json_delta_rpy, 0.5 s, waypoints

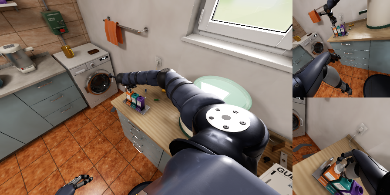R 679 -419 156, 7 2 -100, 39 -92 0, 3, tips -1 34 124, 31 61 125, 7 43 71, -9 40 63, -21 40 57. L 302 121 146, -18 -29 -94, -66 74 -10, 96, tips 15 12 123, 21 -106 124, 4 -106 125, -13 -107 122, -28 -104 102. Base. Head -44 47. Camera 108 -55 776, 49 -47 -73, -69 -72 0

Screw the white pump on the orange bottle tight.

{"right": {"position": {"x": -0.2, "y": -0.2, "z": 0.2}, "grip": 0.00, "thumb": {"thumb_x": 16.5, "thumb_y": 6.8, "thumb_z": -2.3}, "index": {"index_x": -10.6, "index_y": -8.4, "index_z": -3.5}, "middle": {"middle_x": 0.0, "middle_y": 0.0, "middle_z": -0.8}, "ring": {"ring_x": 0.0, "ring_y": 0.0, "ring_z": -0.1}, "little": {"little_x": 0.3, "little_y": 0.0, "little_z": 0.2}}, "left": {"position": {"x": 0.0, "y": -0.1, "z": 0.0}}}
